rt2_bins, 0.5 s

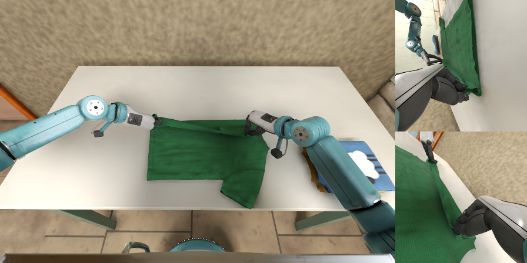R 518 -184 830, 21 15 -97, 79 55 26, 0, tips 11 39 125, 21 46 124, 1 50 126. L 564 165 839, 69 -16 -70, 34 94 11, 0, tips 14 -40 125, 22 -51 126, 8 -52 126. Base. Head 0 54. Camera 138 0 1362, 58 0 -81, 0 -100 0

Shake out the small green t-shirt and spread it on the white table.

0 128 128 128 128 128 128 255 128 128 128 128 128 128 128 128 128 147 130 127 111 160 147 255 128 128 128 128 128 128 128 128 128 128 128 128 128 128
